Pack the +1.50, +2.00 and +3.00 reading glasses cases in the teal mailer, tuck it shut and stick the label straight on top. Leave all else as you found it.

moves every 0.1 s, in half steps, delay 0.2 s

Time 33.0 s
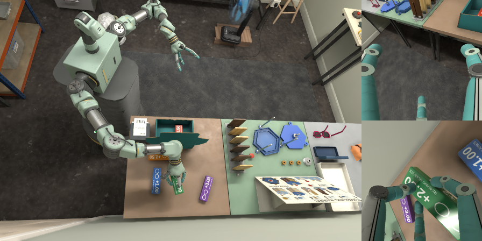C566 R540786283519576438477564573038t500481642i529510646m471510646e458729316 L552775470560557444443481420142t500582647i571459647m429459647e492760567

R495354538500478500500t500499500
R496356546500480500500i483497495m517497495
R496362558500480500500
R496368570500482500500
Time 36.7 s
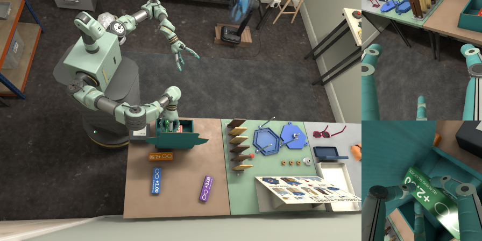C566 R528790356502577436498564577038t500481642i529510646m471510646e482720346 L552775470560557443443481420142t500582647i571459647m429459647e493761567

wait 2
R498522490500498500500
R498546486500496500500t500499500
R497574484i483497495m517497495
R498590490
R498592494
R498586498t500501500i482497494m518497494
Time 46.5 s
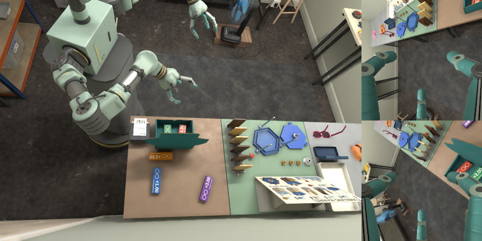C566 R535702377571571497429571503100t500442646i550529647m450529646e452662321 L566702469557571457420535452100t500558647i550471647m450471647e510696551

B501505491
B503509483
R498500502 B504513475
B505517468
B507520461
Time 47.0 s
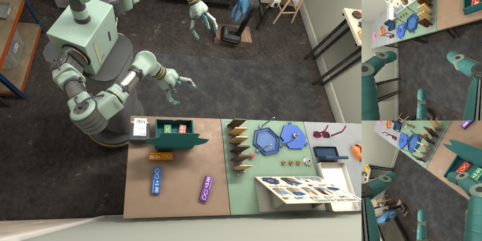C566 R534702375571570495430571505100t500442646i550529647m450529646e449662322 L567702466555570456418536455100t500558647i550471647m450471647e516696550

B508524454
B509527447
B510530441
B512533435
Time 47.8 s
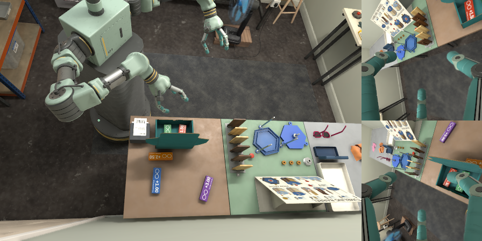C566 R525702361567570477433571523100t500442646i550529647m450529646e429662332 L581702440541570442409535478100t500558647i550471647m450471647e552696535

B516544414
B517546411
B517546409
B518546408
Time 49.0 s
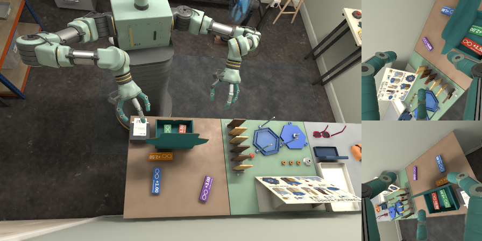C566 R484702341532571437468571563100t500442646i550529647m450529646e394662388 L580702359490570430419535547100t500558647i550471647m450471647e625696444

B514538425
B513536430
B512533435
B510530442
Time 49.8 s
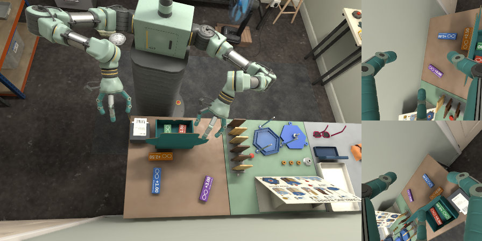C566 R462702343508571430492571570100t500442646i550529647m450529646e394662417 L558702326466571438441535572100t500558647i550471647m450471647e630696394

B504512476
B503509483
B501505491
hold
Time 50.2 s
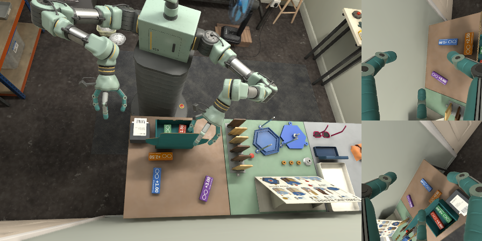C566 R456702345501571429499571571100t500442646i550529647m450529646e396662426 L550702319460571441448535578100t500558647i550471647m450471647e629696378

hold
hold
hold
hold
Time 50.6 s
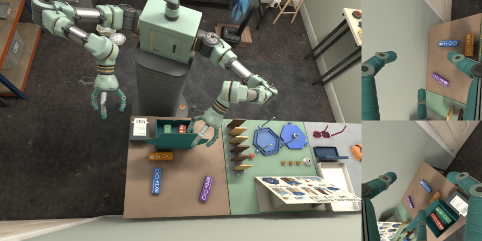C566 R455702346500571429500571571100t500442646i550529647m450529646e396662426 L549702319459570442449535578100t500558647i550471647m450471647e629696378

L502506500
L508528488
L517556473500498500500
L529590457502496500500
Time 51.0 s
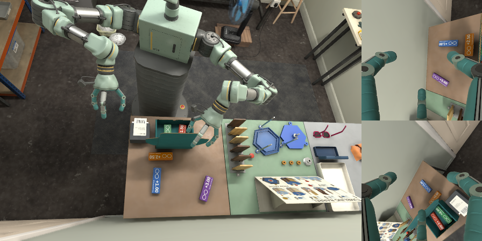C566 R455702345500571429500571571100t500442646i550529647m450529646e396662426 L549702318459571442449535578100t500558647i550471647m450471647e629696378

L536612445
L542624441504494500500
L544630439504494502500
L546630440504492502500
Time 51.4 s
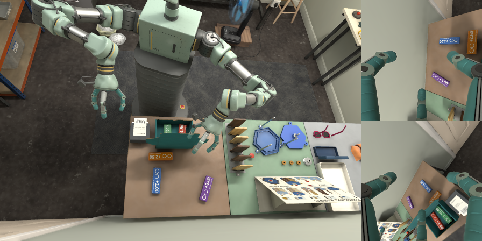C566 R455702346500571429500571571100t500442646i550529647m450529646e396662426 L552712313460571442448535578100t500558647i550471647m450471647e631701379

L546632442504494500500
L548632444504492500500
L550634446502492500500
L550634448502490500500
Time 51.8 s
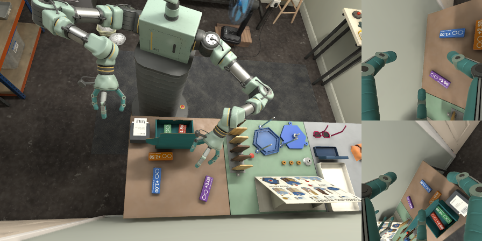C566 R455702345500571429500571571100t500442646i550529647m450529646e396662426 L559732303462572442445532577100t500558647i550471647m450471647e633710382

L552634450500490498500
L554634452500490498500
L555634454500490496500
L555632456500488496500
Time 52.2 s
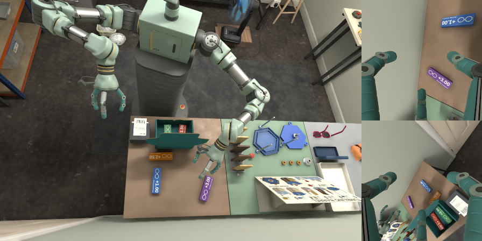C566 R455702345500571429500571571100t500442646i550529647m450529646e396662426 L568755293465573442441531575100t500558647i550471647m450471647e632720383

L557632456502486496500
L555632456502486496500
L555634454502484496500
L549634456502484496500
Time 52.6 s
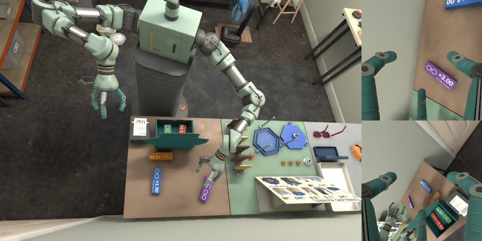C566 R455702345500571429500571571100t500442646i550529647m450529646e396662426 L577776286470574440437532571100t500558647i550471647m450471647e629728383

L543632461504484496500
L531616473504486496500
L519594483502490496500
L510562494
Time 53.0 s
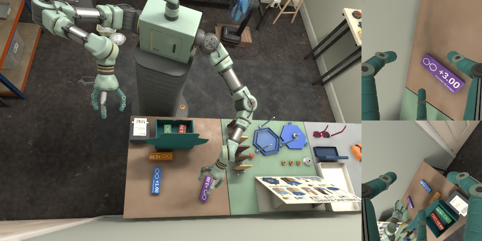C566 R455702345500571429500571571100t500442646i550529647m450529646e396662426 L585796279476576439433532567100t500558647i550471647m450471647e620737380

L504532500500496498500
hold
hold
hold
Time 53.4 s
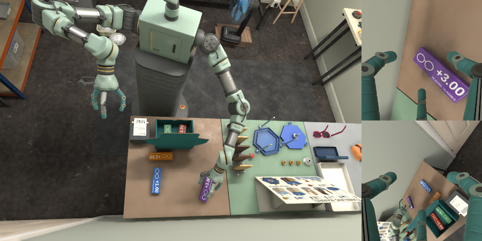C566 R455702345500571429500571571100t500442646i550529647m450529646e396662426 L587806277479577439431532565100t500558647i550471647m450471647e617740379

L498500502
L498502502t500495500i497502500m503502500
L498520502t500487500i490506500m510506500
L496540504
L496554504i490506500m510506500
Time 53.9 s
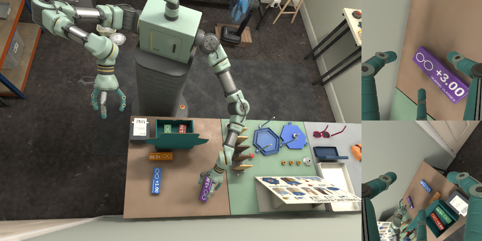C566 R455702345500571429500571571100t500442646i550529647m450529646e396662426 L587806277479577439430532564099t500557647i550471647m450471647e616741379

L498554504t500493500i490506500m510506500
L498538502t500489500i489506500m511506500
L500522502t500488500i489506500m511506500
L498510504t500488500i490506500m507504500
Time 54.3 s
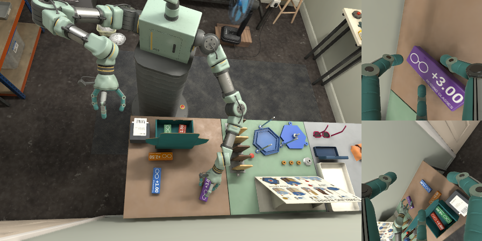C566 R455702345500571429500571571100t500442646i550529647m450529646e396662426 L587814277479577439430532564069t500543647i537479647m463479647e612745378

Lt500500499i498501499m502502499
L500504504t500497498i494503497m507505497
Lt500493496i490506495m513510494
Lt500489497i488507495m514510495
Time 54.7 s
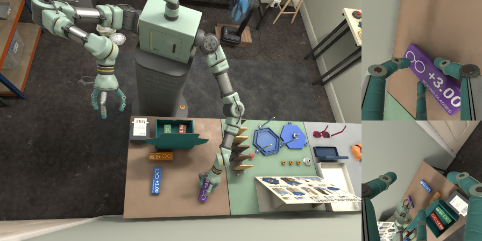C566 R455702346500571429500571571100t500442646i550529647m450529646e396662426 L587816277479577439430532564052t500535647i528484647m470481647e611745378

L498502502t500486497i488507496m515511495
Lm514513495
Lm513515495
hold
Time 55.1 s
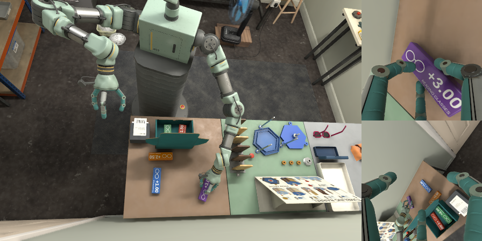C566 R455702345500571429500571571100t500442646i550529647m450529646e396662426 L587816277479577439430532564039t500533646i515491641m474480646e611746378

Lt500488496m512517494
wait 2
L498474504
L498444504500502500500i501500501m511518494
L500410508498506500500
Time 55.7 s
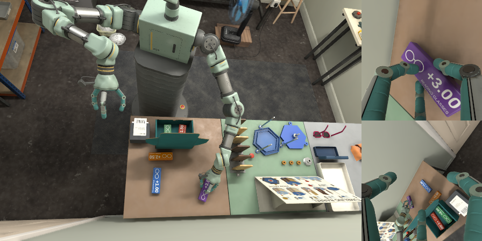C566 R455702346500571429500571571100t500442646i550529647m450529646e396662426 L587816277479577439430532564036t500532646i512493640m474480646e611746378

L501388516498510500500
L501376530500514500500
L501368544500518500500
L502366554500522500500m511518493
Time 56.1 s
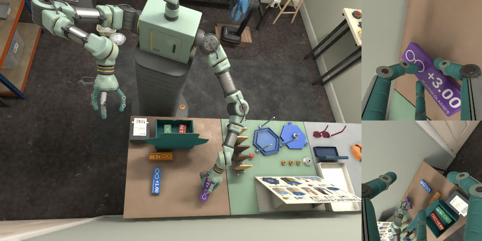C566 R455702345500571429500571571100t500442646i550529647m450529646e396662426 L587804278477576440432532566037t500533646i513493641m474481646e620738380

L502368562500524500500
L502368566500522500500
L500370570500522500500
L500372574500520500500
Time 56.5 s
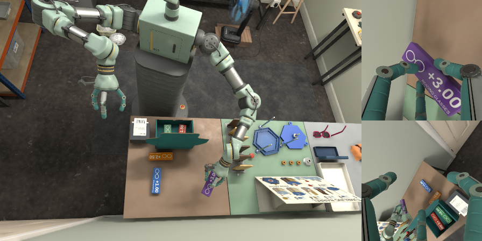C566 R455702345500571429500571571100t500442646i550529647m450529646e396662426 L587784285471576442440532573038t500533646i513493641m473482646e632727385

L498374576500518500500
L501376580500518500500
L501376582500518500500m511518494
L503376582500518500500
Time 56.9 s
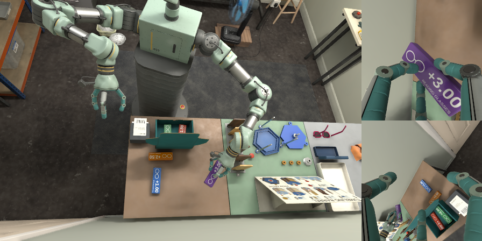C566 R456702345500571429500571571100t500442646i550529647m450529646e396662426 L587766295466576445447532578038t500533646i513493641m473482646e639719391

L503378582500518500500
L505378582502518500500
L505380582502518500500
L507380580500518500500
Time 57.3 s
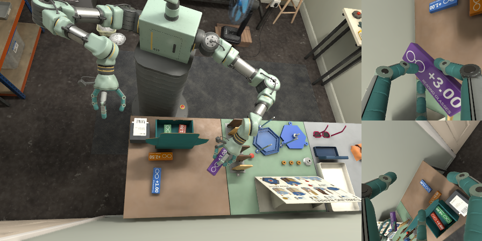C566 R455702345500571429500571571100t500442646i550529647m450529646e396662426 L588745308461576449455533583038t500533646i513493641m472483646e647708400

L507386578500516500500
L506402566500514500500
L506424554
L503454534500506500500
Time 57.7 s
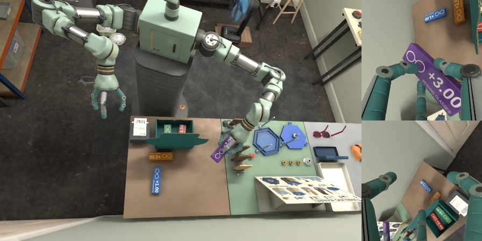C566 R455702345500571429500571571100t500442646i550529647m450529646e396662426 L589727320456577453463532587038t500533646i513493641m472483647e651703406

L501476520
hold
hold
hold
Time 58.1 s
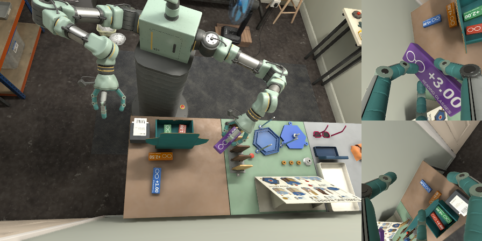C566 R455702345500571429500571571100t500442646i550529647m450529646e396662426 L590719325455577454465532588038t500533646i513493641m472483647e651701408

hold
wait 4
B500498501
B499491504
L496498504 B498481508
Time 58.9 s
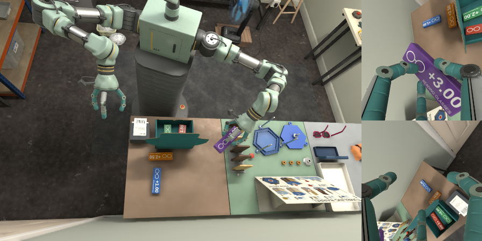C566 R455702345500571429500571571100t500442646i550529647m450529646e396662426 L590719326455577454465532588038t500533646i513493641m472483647e651701408

Li499500499m511518493 B497469513
B497459516
L488496506 B496450520
B496442523
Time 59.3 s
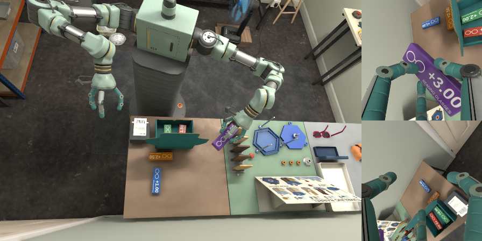C566 R450702347502571429497571571100t500442646i550529647m450529646e387663426 L585719332456576453463532587038t500533646i513493641m471483647e643701415

B495436527
B495431529
B495428531
B495426531
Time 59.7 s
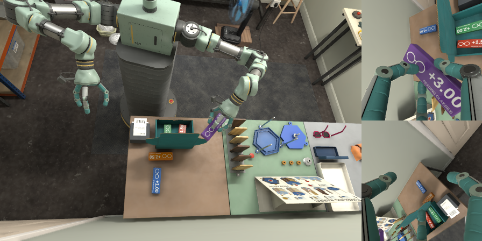C566 R437702350507571430493571570100t500442646i550529647m450529646e373663425 L572719342459577450458532585038t500533646i512493641m470484647e629701427

B495426531
B495427530
Lm514517493 B496430529
B496434527
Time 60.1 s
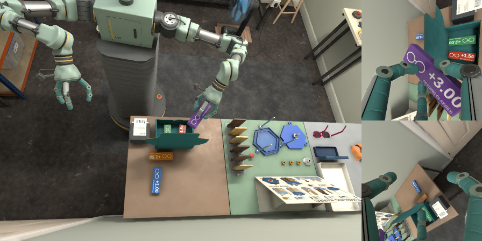C566 R417702353514570430487571569100t500442646i550529647m450529646e344662421 L552719358464576447450532580038t500533646i512493640m470484647e598701450

B496441524
B496449521
B497458518
B497467514
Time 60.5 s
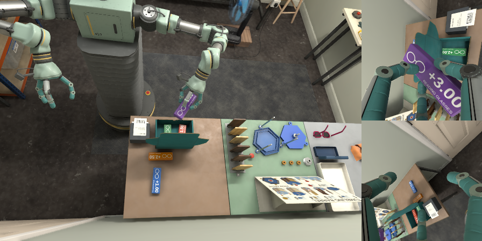C566 R403702353518571431482571568100t500442646i550529647m450529646e329662417 L538719367468577444445532577038t500533646i512493640m470484647e581701461

B498478509
B499489504
hold
hold
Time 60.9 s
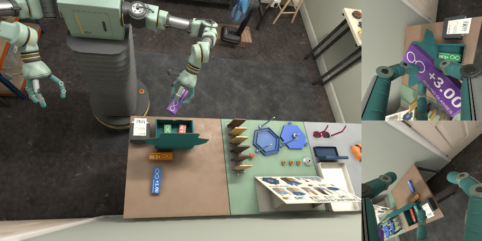C566 R395702353521570432480571568100t500442646i550529647m450529646e317662414 L529719372470577443442533575038t500533646i512493640m470484647e567701468

hold
hold
hold
hold
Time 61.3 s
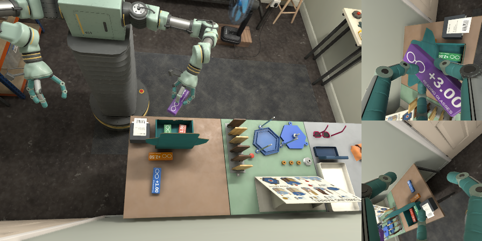C566 R398702353520571432480571568100t500442646i550529647m450529646e317662414 L532720372469576443442532575038t500533646i512493640m470484647e567701468

hold
Lm515516493
hold
hold
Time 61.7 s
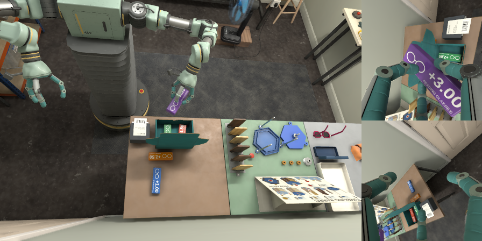C566 R396702353520571432480571568100t500442646i550529647m450529646e317662414 L530719372469577443442532575038t500533646i512493640m470483647e567701468

hold
hold
L500524496500496500500
L506552490500492500500
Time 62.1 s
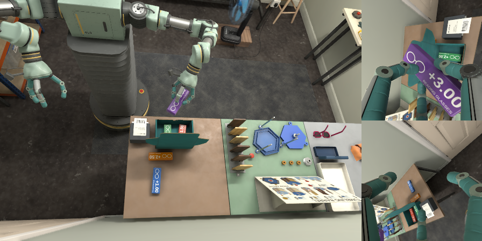C566 R397702353520571432480571568100t500442646i550529647m450529646e317662414 L531719372469577443442532575038t500533646i512493640m471483647e567701468

L514590486500488500500
L518614487500486500500
L520628493500484500500
L522632499500482500500
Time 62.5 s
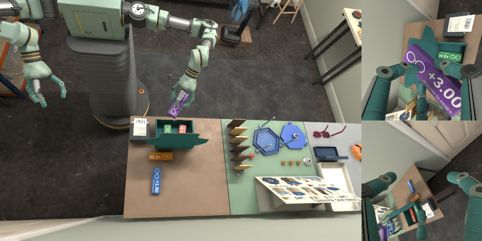C566 R397702353520571432480571568100t500442646i550529647m450529646e317662414 L533729369472577442438532572038t500533646i512493640m471483647e567703470

L522634505500480500500
L522634507500480500500
L522636503500476500500
L524634497500474500500
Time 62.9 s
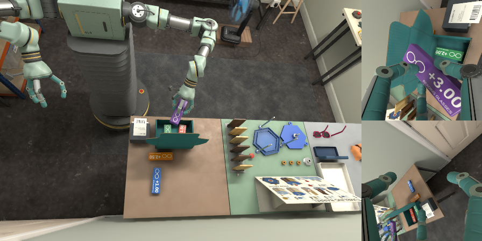C566 R397702353520571432480571568100t500442646i550529647m450529646e317662414 L536750369478577440431532566038t500533646i512493640m471483647e568704473

L524632485500468500500
L523630473500464498500
L521624461500460498500
L519618455500460498500
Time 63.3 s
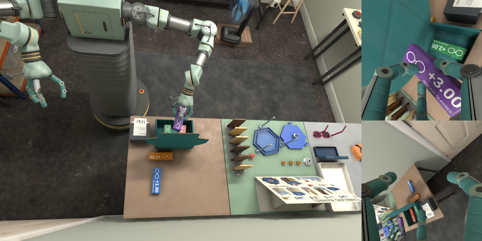C566 R397702353520571432480571568100t500442646i550529647m450529646e317662414 L541770367487577437422532554038t500533646i512493640m471483647e567709470

L513600462498464500500
L507580472498472500500
L504552486
hold
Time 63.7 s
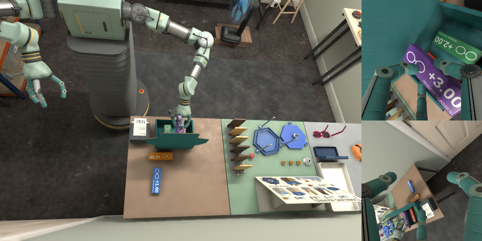C566 R397702353520571432480571568100t500442646i550529647m450529646e317662414 L544787361500577436413532538038t500533646i512493640m471483647e564719462

hold
hold
hold
hold
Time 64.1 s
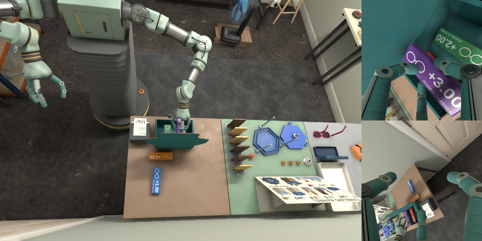C566 R397702353520571432480571568100t500442646i550529647m450529646e317662414 L544791360502576435412532535038t500533646i512493640m471483647e563722461

L504520492500498500500m516515493e493508480
L510542486
L510566486
L506578492
L500572498
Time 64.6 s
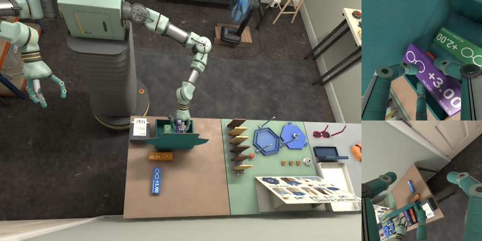C566 R397702353520571432480571568100t500442646i550529647m450529646e317662414 L546795358503576435412532534038t500533646i512493640m472482647e562724458

L498558502m514517493
L498544504
L498534504
L498524504
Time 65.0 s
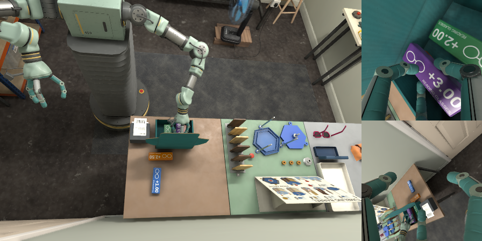C566 R397702353520571432480571568100t500442646i550529647m450529646e317662414 L546805357503576436412532535038t500533646i512493640m472482647e561728457

hold
hold
hold
hold
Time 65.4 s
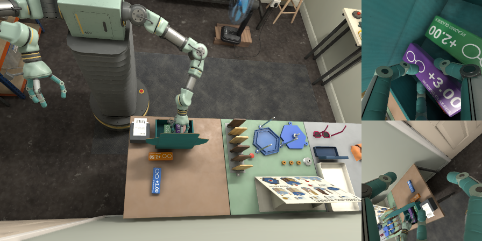C566 R397702353520571432480571568100t500442646i550529647m450529646e317662414 L546808357503576436412532534038t500533646i512493640m472482647e560731456

L498500502t500491497m511513495
Lt500497499m504505499
L498502502t500501500i501500500m499500500
Lt500502500i502499500m498499500
Lt500502500i503498501m497498500
Lt500503500i504497501m496498500
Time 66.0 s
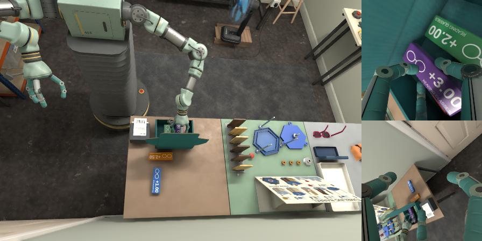C566 R397702353520571432480571568100t500442646i550529647m450529646e317662414 L546809357503576436412532534040t500535646i513493640m471482647e560731456

Lt500512500i520488504m489495500
Lt500510500i522487505m491496500
Lt500506500i520489504
Lt500501500i512493502
Lm499500500
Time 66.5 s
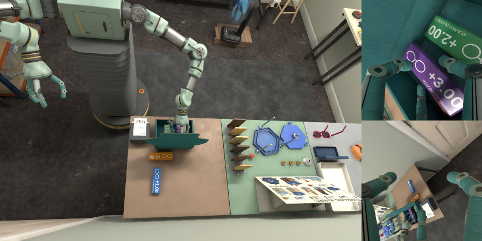C566 R397702353520571432480571568100t500442646i550529647m450529646e317662414 L546809357503576436412532534068t500546646i531482645m461477647e559731456

hold
hold
Li501499500
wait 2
L498496502
L498472502
